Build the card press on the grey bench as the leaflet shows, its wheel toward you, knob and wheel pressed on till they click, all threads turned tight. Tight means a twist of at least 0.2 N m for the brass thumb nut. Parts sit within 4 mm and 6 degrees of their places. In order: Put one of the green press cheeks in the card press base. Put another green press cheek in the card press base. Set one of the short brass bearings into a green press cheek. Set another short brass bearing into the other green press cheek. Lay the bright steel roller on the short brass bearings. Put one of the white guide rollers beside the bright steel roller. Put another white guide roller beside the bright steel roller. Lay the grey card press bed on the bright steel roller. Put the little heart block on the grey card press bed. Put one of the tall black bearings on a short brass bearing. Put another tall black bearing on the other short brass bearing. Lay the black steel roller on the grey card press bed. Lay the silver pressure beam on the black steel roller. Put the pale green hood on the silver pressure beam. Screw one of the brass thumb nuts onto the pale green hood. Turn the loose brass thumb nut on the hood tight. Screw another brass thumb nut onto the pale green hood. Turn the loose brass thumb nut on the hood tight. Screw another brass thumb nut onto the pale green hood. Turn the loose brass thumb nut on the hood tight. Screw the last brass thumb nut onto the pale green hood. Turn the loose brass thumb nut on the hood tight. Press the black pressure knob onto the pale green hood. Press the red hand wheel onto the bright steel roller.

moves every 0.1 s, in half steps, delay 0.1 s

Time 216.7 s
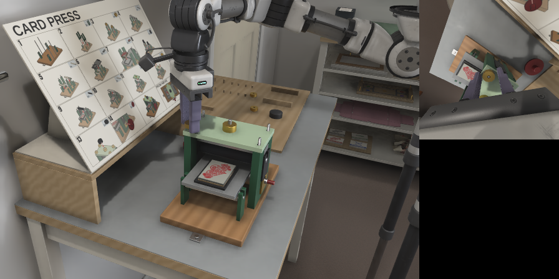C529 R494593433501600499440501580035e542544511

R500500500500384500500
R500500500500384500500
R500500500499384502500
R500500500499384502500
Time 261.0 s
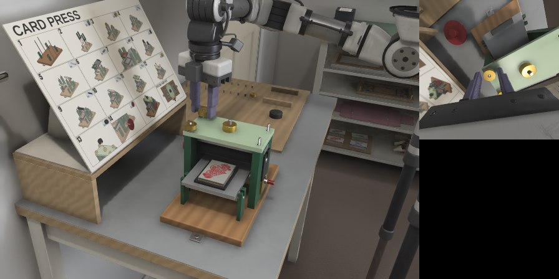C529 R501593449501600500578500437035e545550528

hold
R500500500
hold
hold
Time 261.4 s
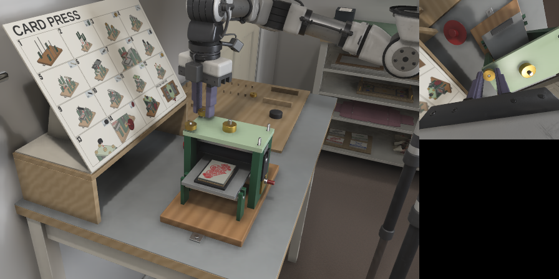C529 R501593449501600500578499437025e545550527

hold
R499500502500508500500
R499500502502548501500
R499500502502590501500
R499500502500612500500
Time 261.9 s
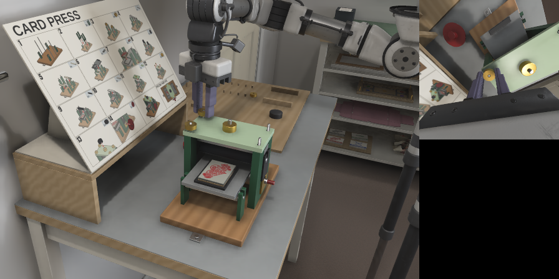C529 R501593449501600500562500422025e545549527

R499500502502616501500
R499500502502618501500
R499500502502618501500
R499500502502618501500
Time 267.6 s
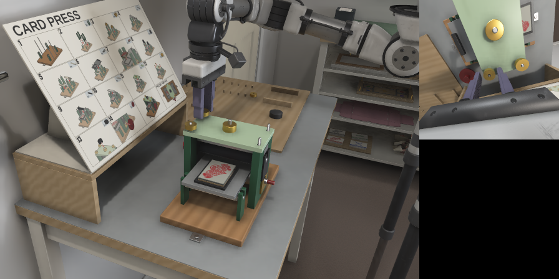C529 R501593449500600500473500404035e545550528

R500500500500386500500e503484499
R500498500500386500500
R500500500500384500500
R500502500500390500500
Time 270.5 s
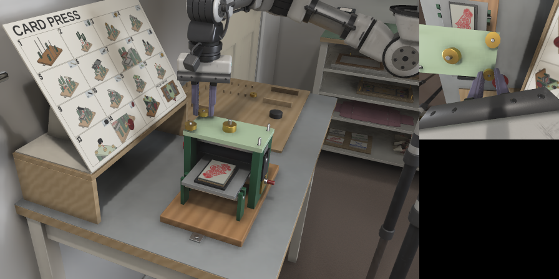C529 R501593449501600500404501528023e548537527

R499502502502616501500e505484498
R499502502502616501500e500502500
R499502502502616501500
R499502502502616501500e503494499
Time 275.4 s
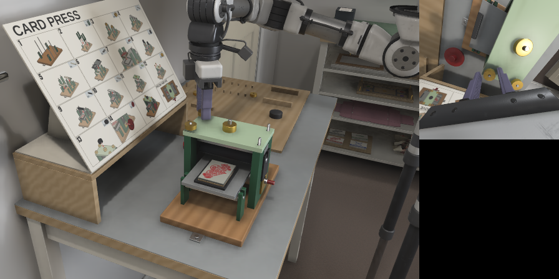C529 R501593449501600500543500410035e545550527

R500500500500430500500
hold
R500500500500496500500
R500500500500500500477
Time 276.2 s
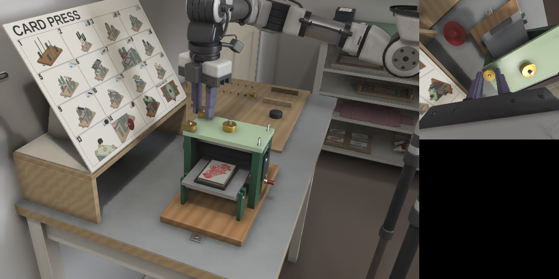C529 R501593449501600500576499435025e545551527

R499500502
R499500502500508500500
R499500502500546500500
R499500502500588500500
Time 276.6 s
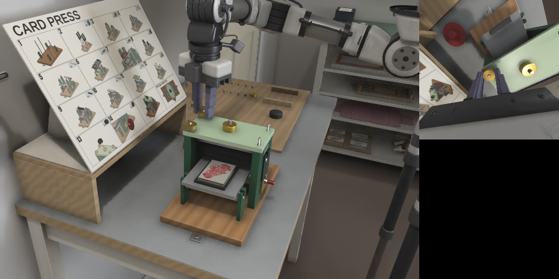C529 R501593449501600500567499426025e545551527

R499500502500612500500
R499500502502618501500
R499500502502618501500
R499500502502616501500
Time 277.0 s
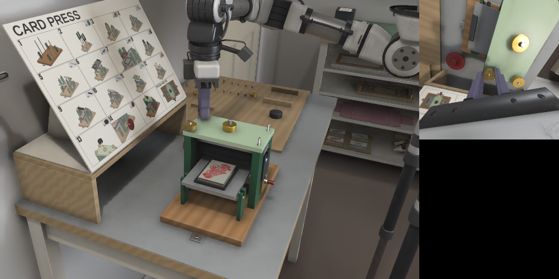C529 R501593449501600500492500400025e545548528

R499500502502616501500
R499500502502616501500
R499500502502616501500
R499500502502616501500
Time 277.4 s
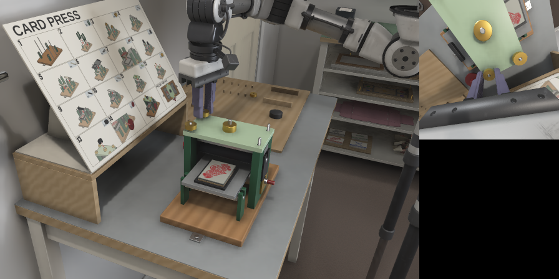C529 R501593449501600499421500439025e546544528

R499500502502618501500
R499500502502618501500
R499500502502616501500
R499500502502616501500
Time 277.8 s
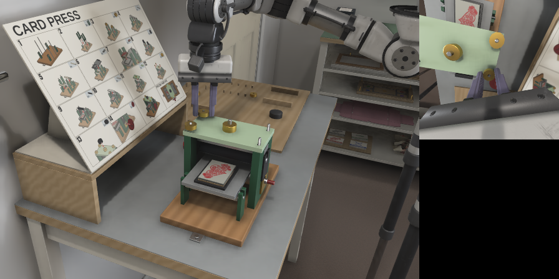C529 R501593449500600500402500517025e548540528

R499500502500616500500
R499500502500616500500
R499500502500616500500e504484495
R499500502500616500500e498504499
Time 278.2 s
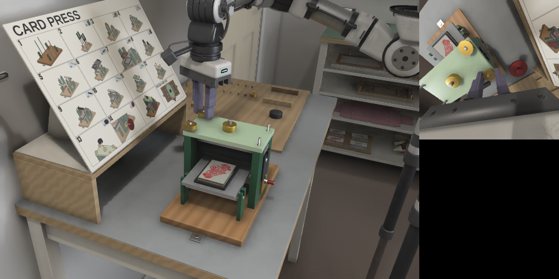C529 R501593449500600500447500585025e549535527

R499500502500616500500
R499500502500616500500e499494496
R499500502501616498500e498504499
R499500502500616500500
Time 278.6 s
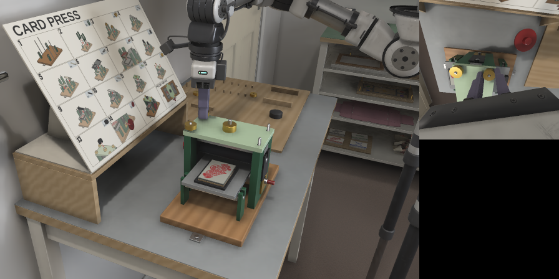C529 R501593449501600500527500596025e549536527

R499500502502616501500e501496498
R499500502502616501500e498506499
R499500502500616500500
R499502502500616500500
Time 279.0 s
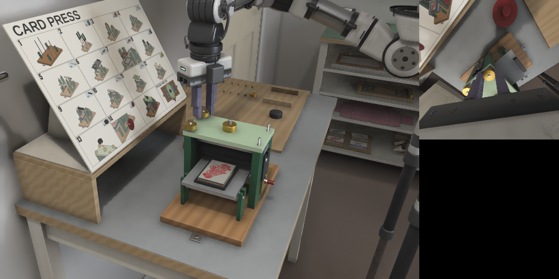C529 R501593449500600500590500544025e549536527

R499502502502616501500
R499500502503608499510e506478494
R499500502500570500500
R499500502500530500500
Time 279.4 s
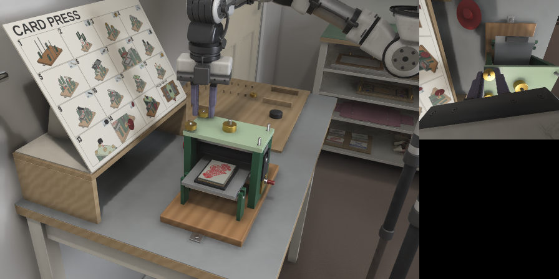C529 R501593449500600500597499475025e550531526

hold
hold
hold
hold
hold
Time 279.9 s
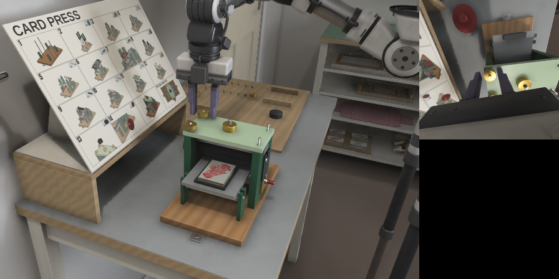C529 R501593449501600500596499472035e550531526

hold
R500500500500454500500
R500500500500406500500
R500502500500386500500
R500500500500384500500
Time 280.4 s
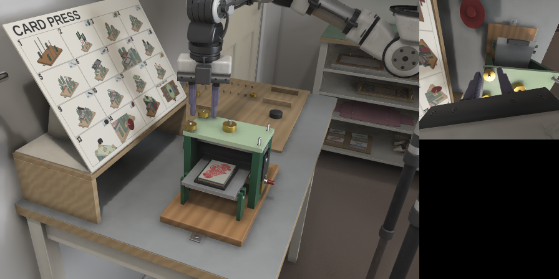C529 R501593449501600500599499515035e549534527

R500500500500384500500
R500500500500384500500
R500500500500384500500
R500500500500384500500
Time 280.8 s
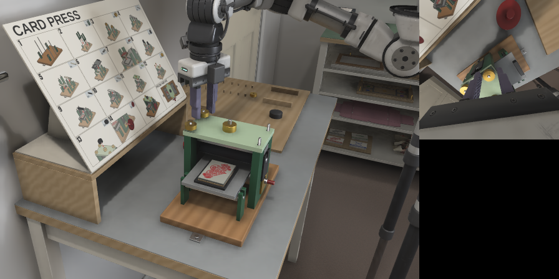C529 R501593449500600500555500583035e548539528

R500500500500384500500
R501500498500384500500
R500500500500384500500
R500500500500386500500
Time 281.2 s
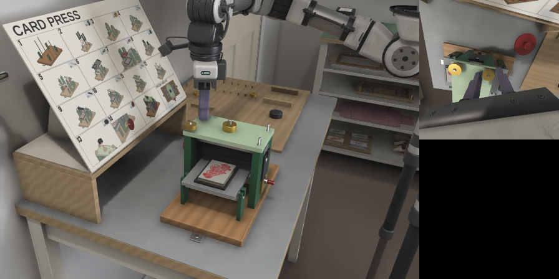C529 R501593449500600500475500597035e547543528

R500502500501386498500
R500500500500384500500e494526500
R500500500498384499500
R500500500500384500500
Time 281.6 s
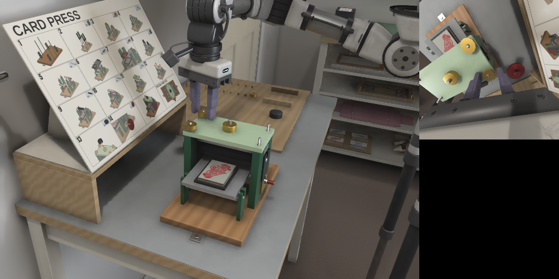C529 R501593449500600500412500547035e545548528

R500500500500384500500
R500500500500384500500
R500500500500384500500
R500500500500384500500e501490498
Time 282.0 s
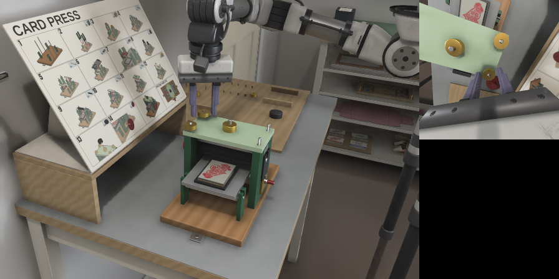C529 R501593449500600500406500465035e545551528

R500502500501384498500
R500500500500386500500
R500500500500384500500
R500500500500384500500
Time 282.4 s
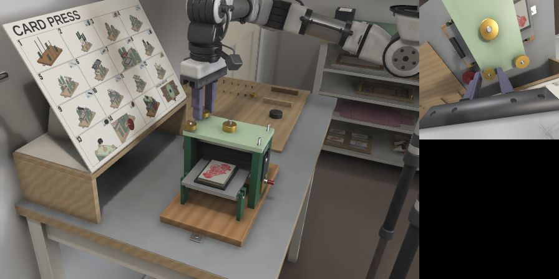C529 R501593449500600500463500407035e545551528

R500500500501384498500e503488499
R500500500501384498500e504478499
R500498500500384500500
R500500500500392500500
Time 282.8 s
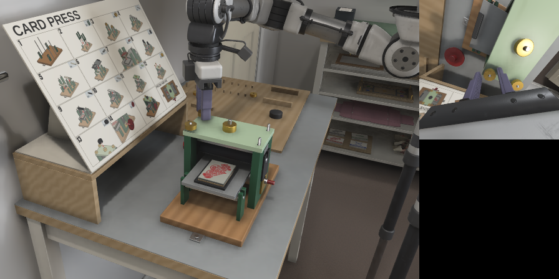C529 R501593449501600500544500410035e545549528

R500502500500432500500
R498500499500474500500
hold
R500500500500500500477
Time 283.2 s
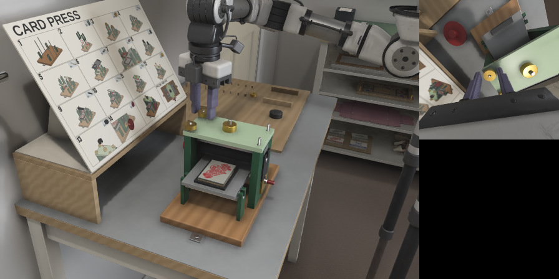C529 R501593449501600500577500436035e545550527

hold
hold
hold
hold
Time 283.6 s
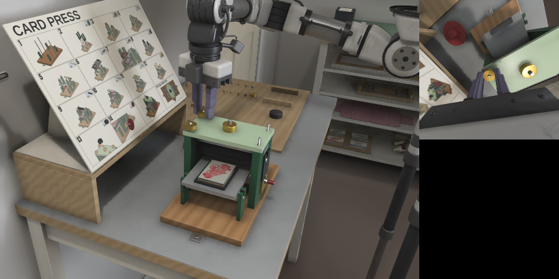C529 R501593449501600500577500436024e545550527

hold
R499500502500508500500
R499500502500546500500
R499500502500588500500
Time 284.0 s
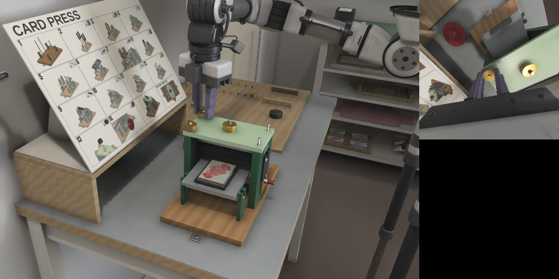C529 R501593449501600500568500426023e545550528

R499500502500612500500
R499500502500618500500
R499500502502618501500
R499500502502616501500
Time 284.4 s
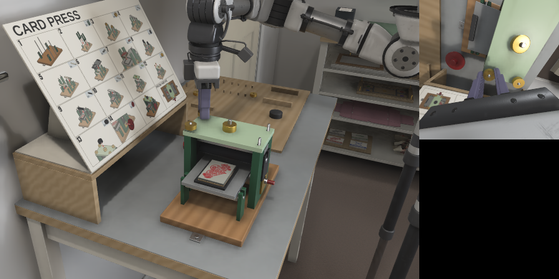C529 R501593449501600500493500400023e546546528

R499500502502616501500
R499500502502618501500
R499500502502618501500
R499500502502616501500
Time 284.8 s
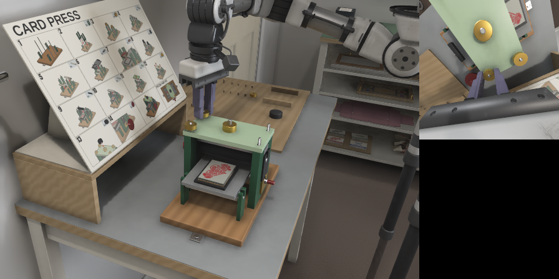C529 R501593449501600500421500439023e547542528

R499500502502616501500
R499500502502616501500
R499500502502616501500
R499500502502616501500
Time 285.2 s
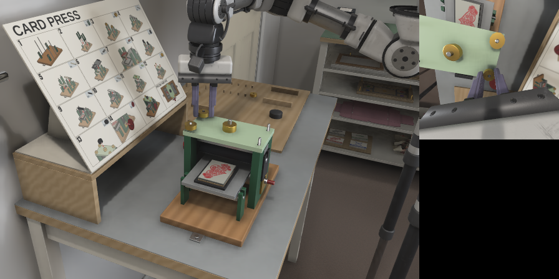C529 R501593449500600500401500517023e548538527

R499500502502616501500e505482498
R499500502500616500500e498502499
R499500502500616500500
R499500502500616500500e501494496
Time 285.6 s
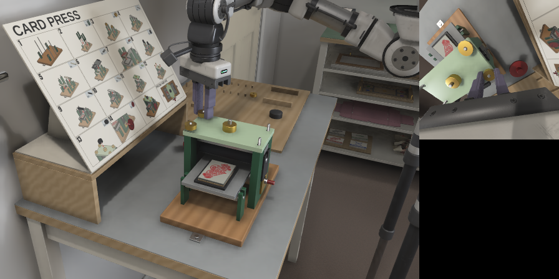C529 R501594449500600500447500585023e549536527

R499500502500616500500e498504499
R499500502500618500500
R499500502500618500500e501494498
R499500502502620501500e498506499
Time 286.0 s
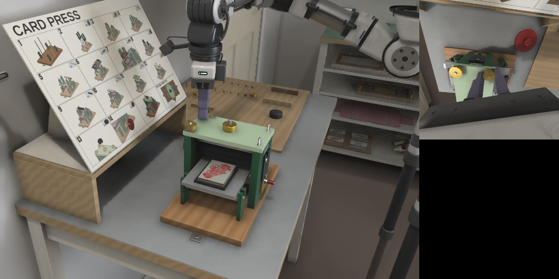C529 R501593449500600500526500597026e549535527

R499500502503620499500
R500500500501610498500
R502500501500570500500
hold
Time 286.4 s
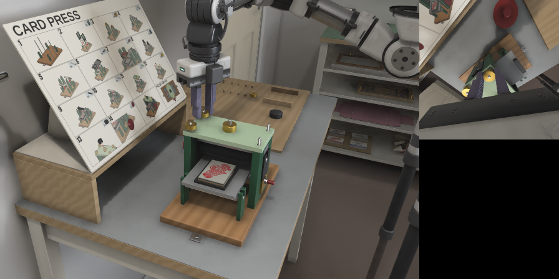C529 R501594449501600500583499556025e549534527

R500500500500508500500
hold
hold
R500500500500546500500e492520504
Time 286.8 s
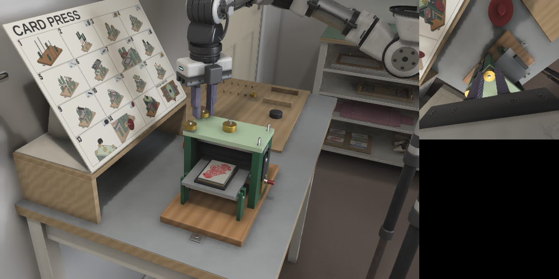C529 R501594449501600500584500554025e550534527

R500500500500582500500
R500500500500566500500
hold
R501500498500506500500
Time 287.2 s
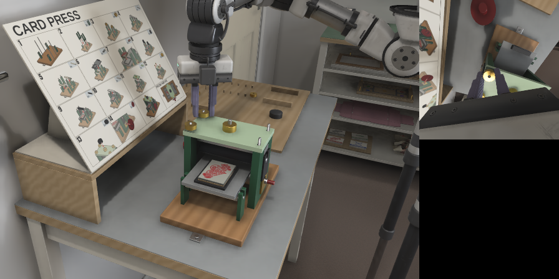C529 R501594450501600500599499517024e549535527

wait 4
R500500500500498500515
hold
hold
hold
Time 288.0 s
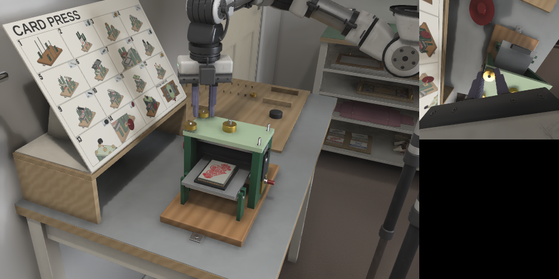C529 R501594449501600500599499516028e549535527

hold
hold
R500490500
R500470500
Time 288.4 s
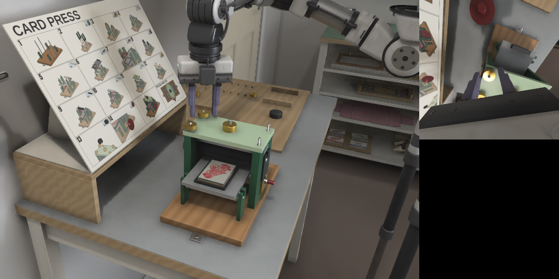C529 R501593449501600500599499517039e549535527

R507458517500494500500
R517460548500486500500
R525480576500478500500e534498569
R530506593500472500500e539514583
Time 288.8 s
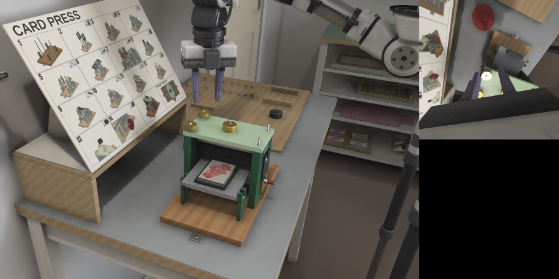C529 R504586458500600500597500525039e554532534

R534528598501470498500
R536534599501470498500
R534532598500470500500
R532530598500470500500
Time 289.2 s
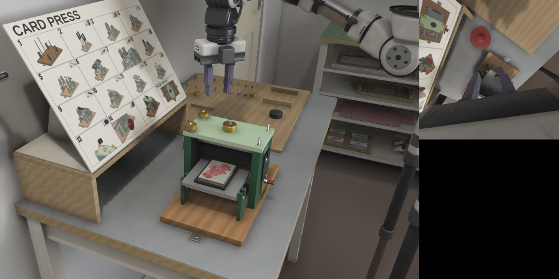C529 R511592479500600500589500546039e565536553

R533530596501470498500
R531530593501472498500
R531530589500472500500
R532528587500474500500
